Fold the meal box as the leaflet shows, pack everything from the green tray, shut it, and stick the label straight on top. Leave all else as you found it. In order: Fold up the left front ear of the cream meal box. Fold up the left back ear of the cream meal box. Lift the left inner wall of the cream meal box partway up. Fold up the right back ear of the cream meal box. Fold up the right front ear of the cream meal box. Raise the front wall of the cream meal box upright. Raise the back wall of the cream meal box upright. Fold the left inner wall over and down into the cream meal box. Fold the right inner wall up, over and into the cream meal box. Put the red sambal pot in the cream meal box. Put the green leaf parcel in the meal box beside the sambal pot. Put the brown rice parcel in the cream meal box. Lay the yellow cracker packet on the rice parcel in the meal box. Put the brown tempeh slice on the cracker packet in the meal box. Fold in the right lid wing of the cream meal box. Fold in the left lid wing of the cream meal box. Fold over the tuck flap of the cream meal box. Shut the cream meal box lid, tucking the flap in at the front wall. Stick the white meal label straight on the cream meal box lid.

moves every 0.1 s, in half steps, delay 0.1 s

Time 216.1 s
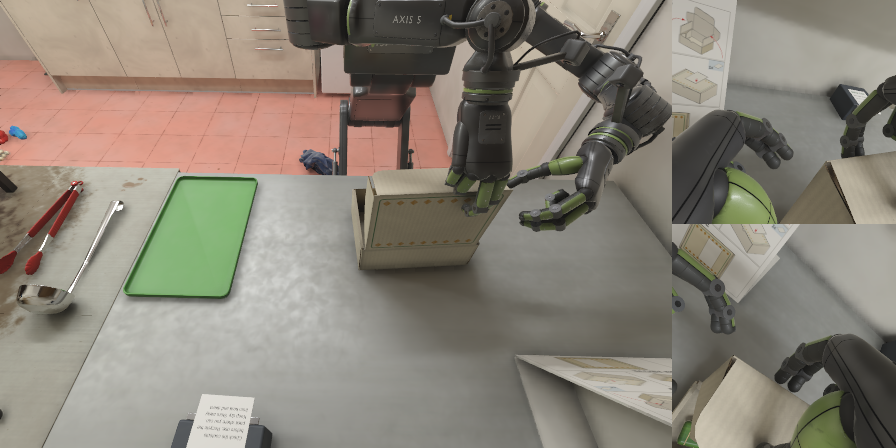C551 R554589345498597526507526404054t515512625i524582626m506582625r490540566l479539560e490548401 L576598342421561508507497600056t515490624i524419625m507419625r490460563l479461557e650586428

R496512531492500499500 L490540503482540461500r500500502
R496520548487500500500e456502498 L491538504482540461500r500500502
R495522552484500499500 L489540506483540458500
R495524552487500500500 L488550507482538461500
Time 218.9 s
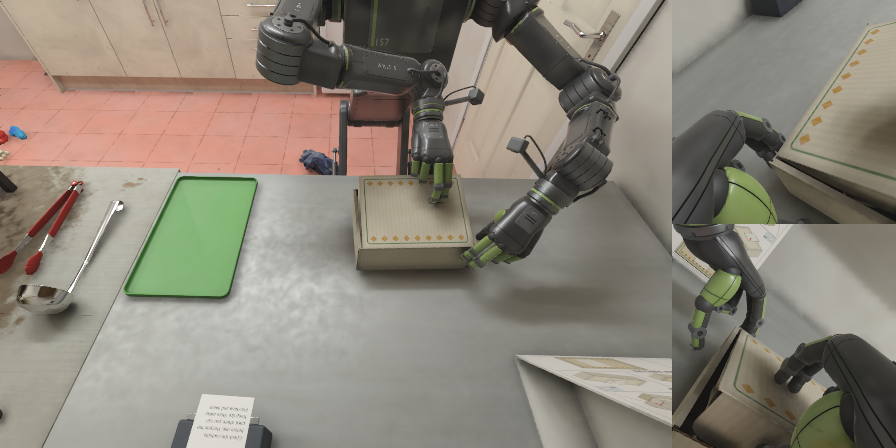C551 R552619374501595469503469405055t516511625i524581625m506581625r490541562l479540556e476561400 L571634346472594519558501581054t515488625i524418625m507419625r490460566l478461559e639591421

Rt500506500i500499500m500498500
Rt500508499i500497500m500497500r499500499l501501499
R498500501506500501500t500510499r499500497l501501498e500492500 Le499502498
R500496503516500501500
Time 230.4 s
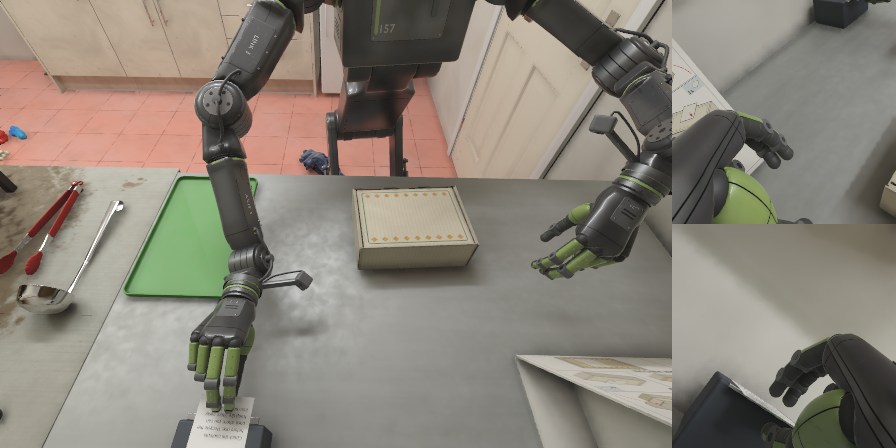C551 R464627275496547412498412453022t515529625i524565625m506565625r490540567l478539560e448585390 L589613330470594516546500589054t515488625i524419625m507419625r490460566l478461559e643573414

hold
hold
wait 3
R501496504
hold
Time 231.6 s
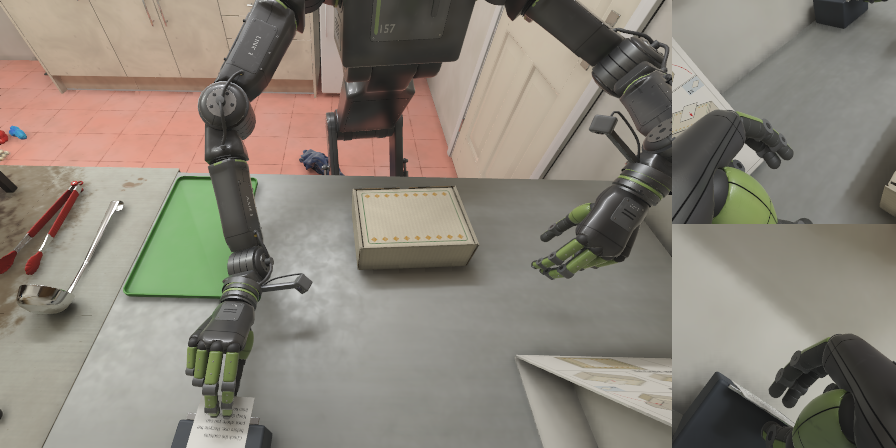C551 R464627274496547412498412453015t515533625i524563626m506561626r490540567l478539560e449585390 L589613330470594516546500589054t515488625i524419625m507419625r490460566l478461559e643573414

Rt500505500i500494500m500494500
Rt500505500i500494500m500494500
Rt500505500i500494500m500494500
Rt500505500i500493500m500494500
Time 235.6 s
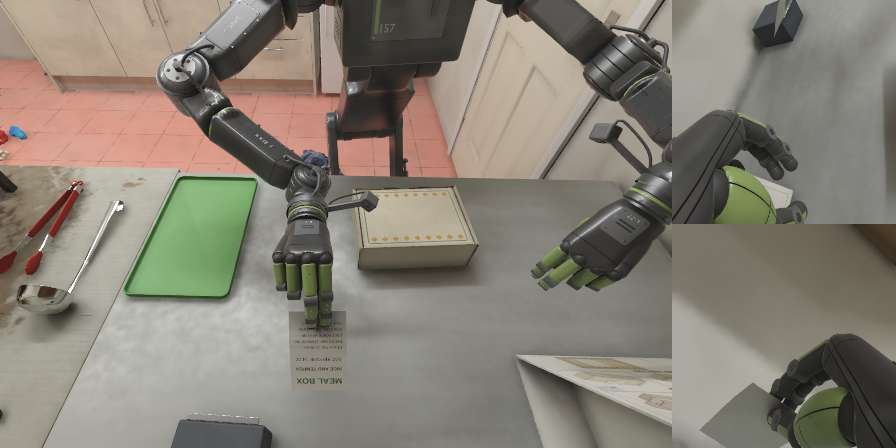C551 R498602296504556417503417444000t515543623i524553625m506552625r490543556l478541551e434573394 L584609317495600504582502558027t515474624i524432625m506432625r490460566l479461559e629567400

R578496549502494499500e526510485 L493492488493518490500
R576498550503492500500e529514485
R577496552503492500500e531514484
R576496550501494502500e537516482
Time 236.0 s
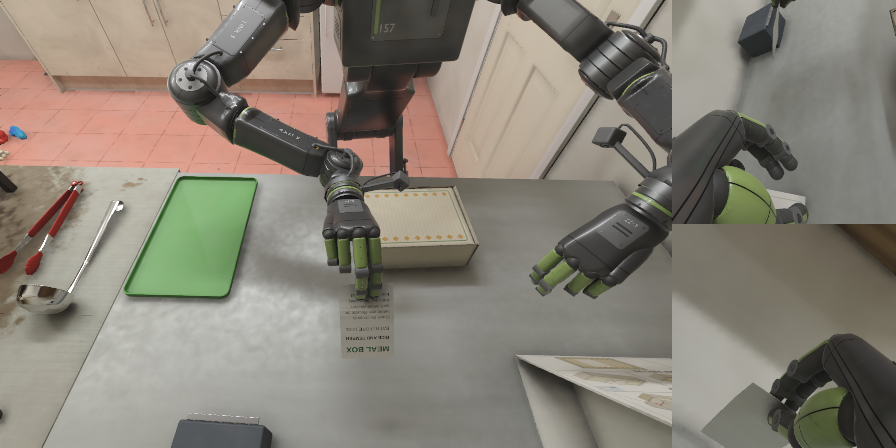C551 R516601308509558419506418443000t515543623i524553625m505552625r490543556l478541551e440576390 L583608314501600500587499549029t515475624i524431625m506432625r490460566l479461560e623564396

R578496549501494502500e542518483
R578498549503494500500e545518483
R576496550503494500500e548516484
R576496550503492500500e549518485
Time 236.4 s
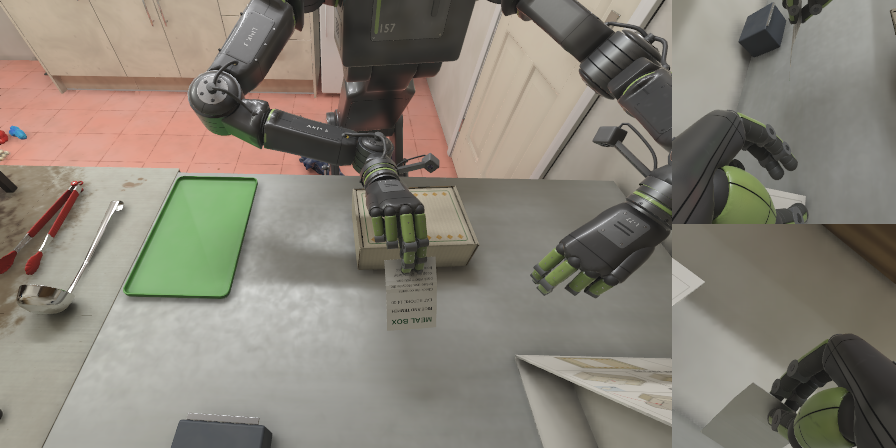C551 R533601319512559420510419441000t515543623i524553625m505552625r490543556l478541551e449580386 L584608314500600500587499549029t515475624i524431625m506432625r490460566l479461560e623564396

R576496550502492499500e552518485
R575498548502494499500e556518487
R576496550503494500500t500516493e560518489
R576496550503494500500e564518491
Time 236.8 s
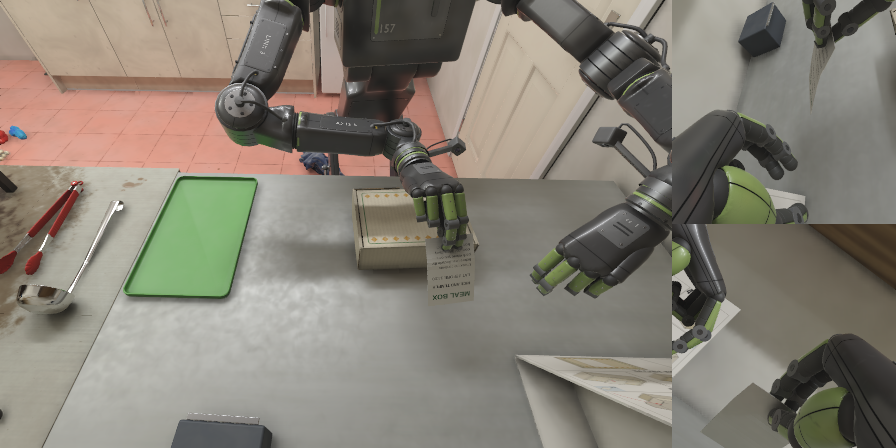C551 R548601328516560422512420441000t515543623i524553625m505552625r490543556l478541551e458583384 L584608314500600500587500549029t515475624i524431625m506432625r490460566l479461560e623564396

R576498550503494500500e565516493
R570496545500494500500e560514497
R542496528500496500500e537508499
L497498502
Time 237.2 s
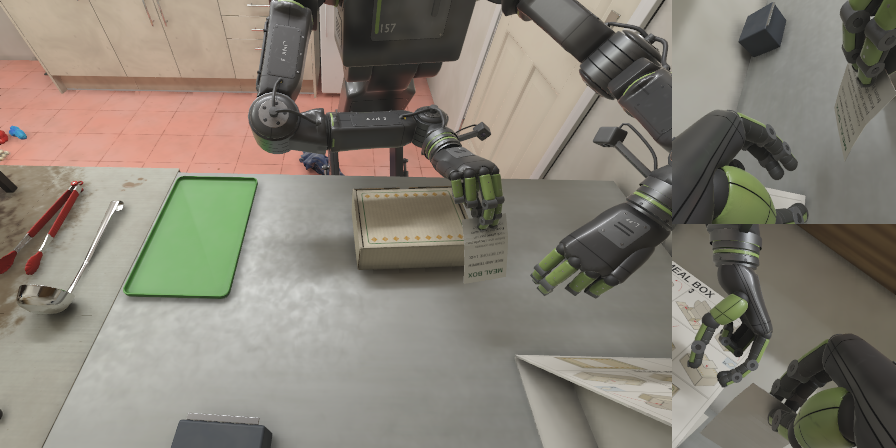C551 R564601338519562424515421440000t515542623i524553625m505552625r490543556l478541551e473587383 L584608314500600500587500549029t515475624i524431625m506432625r490460566l479461560e623564396

R497498502
hold
hold
hold
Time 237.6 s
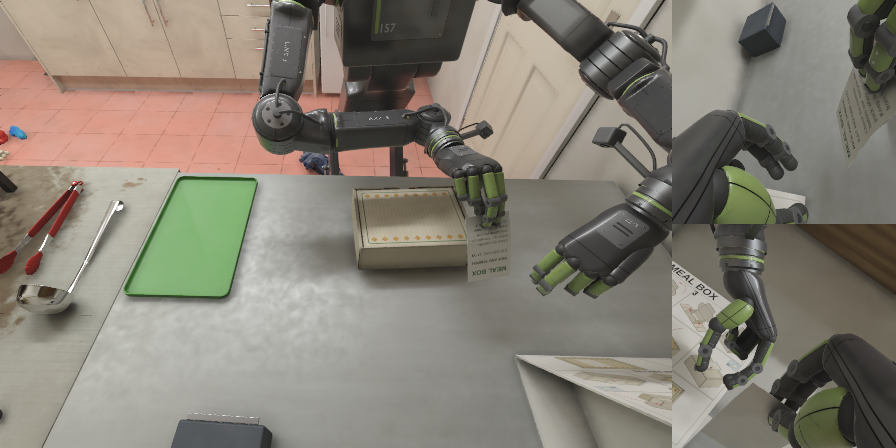C551 R564601338519562424515421440000t515542623i524553625m505552625r490543556l478541551e473587383 L584608314500600500587500549029t515475624i524431625m506432625r490460566l479461560e623564396

hold
R498498501 L498496504
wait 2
R498498501
hold
B496500497
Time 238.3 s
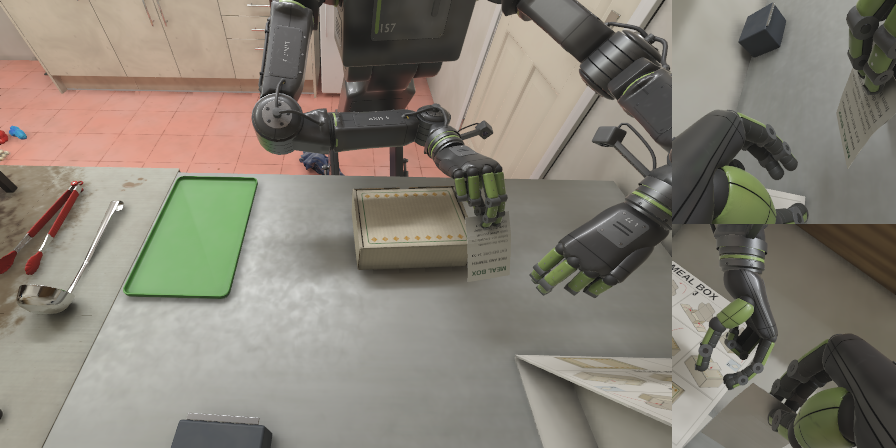C551 R564601338519562424515421440000t515542623i524553625m505552625r490543556l478541551e473587383 L584608315500600500587500549029t515475624i524431625m506432625r490460566l479461560e623564396

B485502488
B469504476
B456507466
B448508460
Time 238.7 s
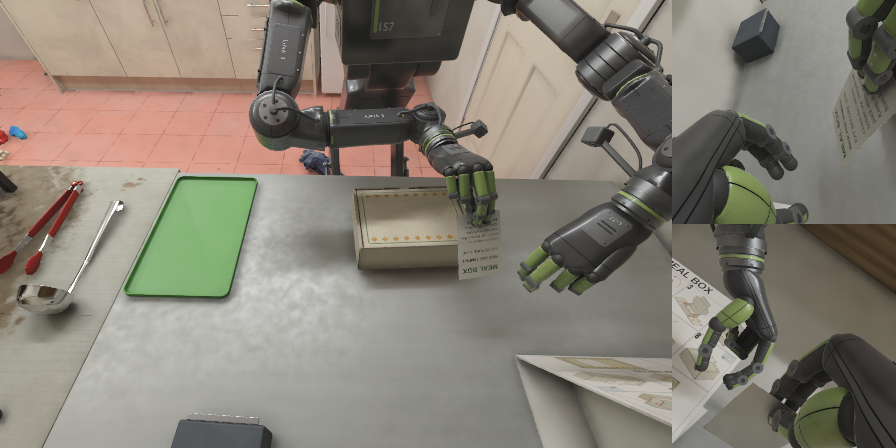C551 R559602341516562423513422439000t515542623i524553625m505552625r490543556l478541551e470587392 L578609318500600501589499546029t515475624i524431625m506432625r490460566l479461560e621564400

B447508459
B451507463
B463505471
B478503483
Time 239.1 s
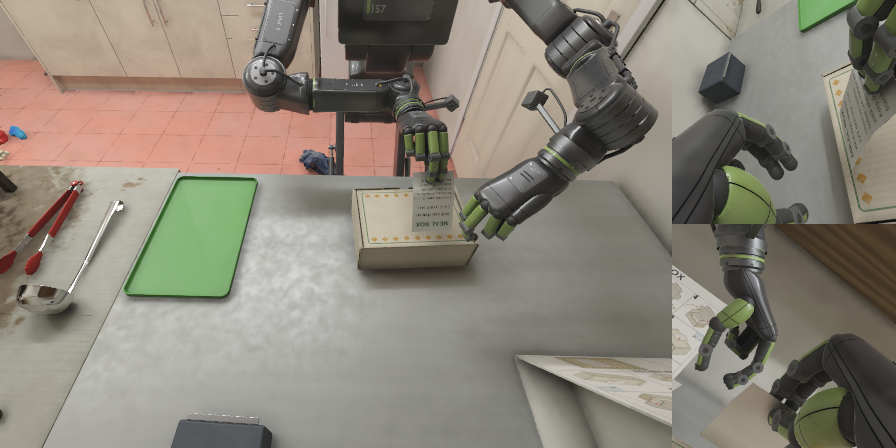C551 R543600367506561421505421439000t515542623i524553625m505552625r490543556l478541551e461587427 L559607341501600500594500534029t515475624i524431625m506432625r490460566l479461560e611564414

hold
hold
L501502494
hold
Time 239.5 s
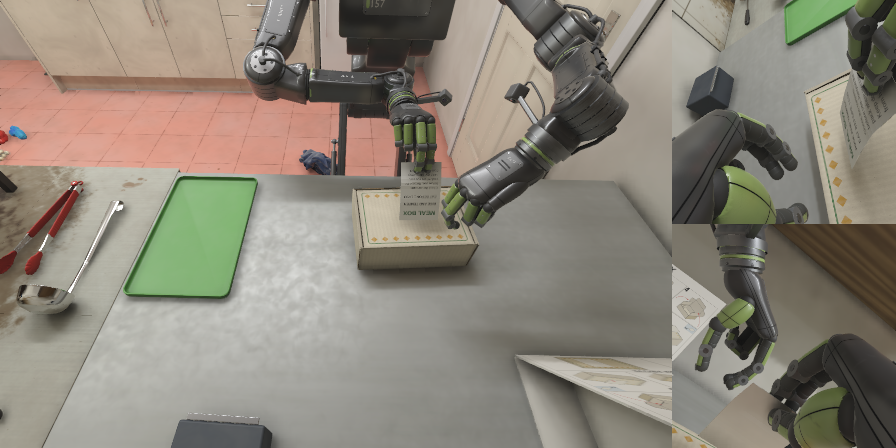C551 R541601368505562422504421438000t515542623i524553625m505552625r490543556l478541551e461587430 L557608342500600500595499532029t515475624i524431625m506432625r490460566l479461560e610564415

hold
Rt499516493
hold
R499500498
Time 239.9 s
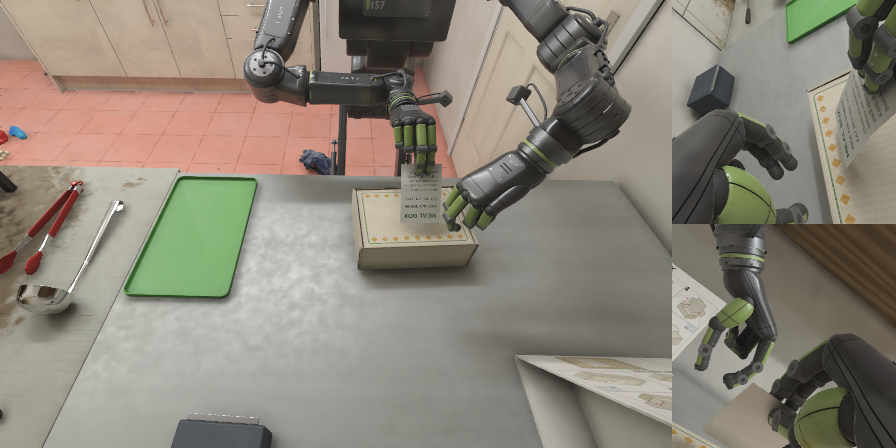C551 R541601369505562421504421439000t515542623i524553625m505552625r490543556l478541551e461587430 L557607343500600500595500532029t515475624i524431625m506432625r490460566l479461560e611564416

hold
hold
R494514502
R488530501
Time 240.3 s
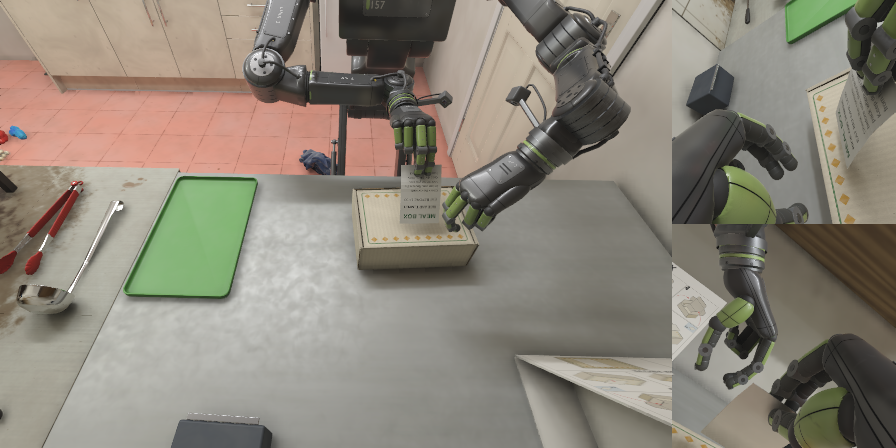C551 R541601369505562421503421438000t514542623i524553625m505552625r490543556l478541551e460587430 L557608342500600500595500532029t515475624i524431625m506432625r490460566l479461560e611564416

R486540501
R490536503
R494532509
R497526515e499506506
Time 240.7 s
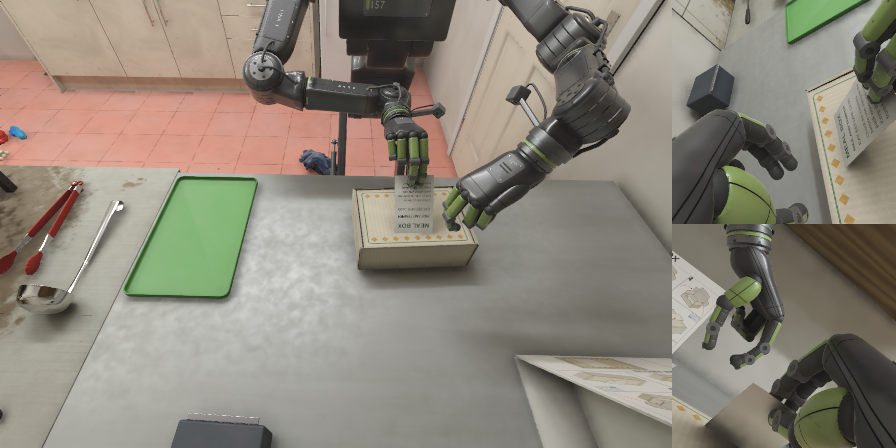C551 R539609369505562421503421438000t514542623i524553625m505552625r490543556l478541551e459590433 L557608342500600500595500532029t515475624i524431625m506432625r490460566l479461560e611564416

R497522520
R498520517
R499514511
R499502506
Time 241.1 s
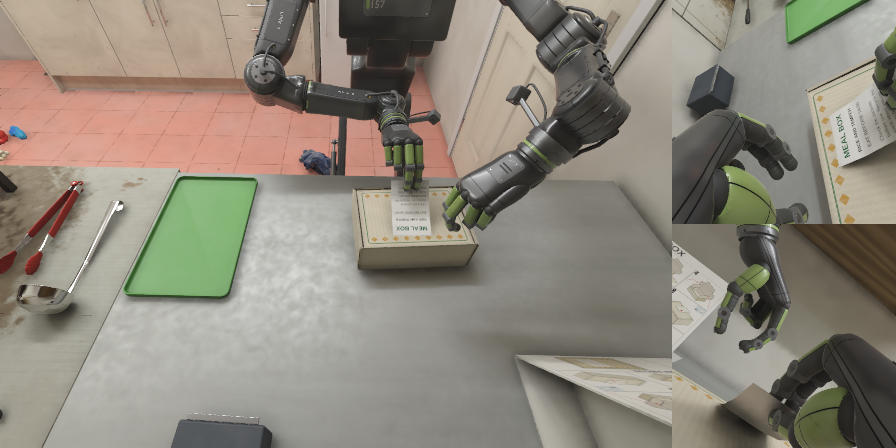C551 R539615372505562421503421438000t514542623i524553625m505552625r490543556l478541551e459593435 L557608342500600500595500532029t515475624i524431625m506432625r490460566l479461560e611564416

hold
hold
R500484500500498500500
R502474499
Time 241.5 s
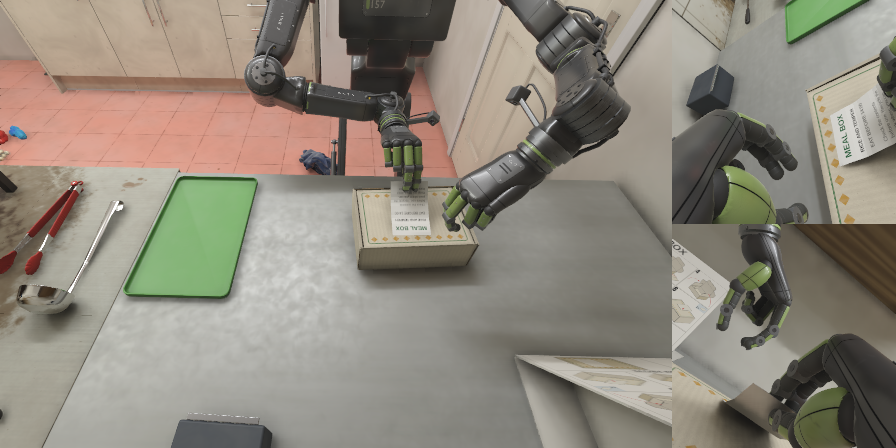C551 R539615372505562421504421438000t514542623i524553625m505552625r490543556l478541551e459592434 L557608342500600500595500532029t515475624i524431625m506432625r490460566l479461560e611564416

R504482492500494500500
R507496487500492500500
R504510495500494500500
R500518507
